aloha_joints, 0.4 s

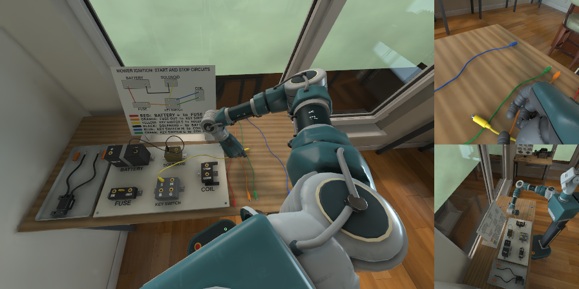R joints 79 49 -115 100 -92 98 59, 375 -302 40, 10 -43 -90, -99 -7 -8, 10, tips 18 29 106, 18 64 108, 6 43 74, -10 40 66, -22 39 59. Torso joints 758. Base. Head -29 57. Camera 115 -37 646, 47 -26 -84, -48 -88 0
[1.380, 0.860, -2.002, 1.747, -1.606, 1.708, 1.038, 0.10, 0.018, 0.029, 0.106, 0.018, 0.064, 0.108, 0.006, 0.043, 0.074, -0.010, 0.040, 0.066, -0.022, 0.039, 0.059, 0.758, 0.000, 0.000, 0.000, -0.499, 1.001]

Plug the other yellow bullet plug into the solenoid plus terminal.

[1.362, 0.866, -2.019, 1.699, -1.622, 1.710, 0.969, 0.06, 0.018, 0.034, 0.105, 0.018, 0.060, 0.107, 0.006, 0.043, 0.074, -0.010, 0.040, 0.065, -0.021, 0.039, 0.058, 0.758, 0.000, 0.000, 0.000, -0.498, 1.000]
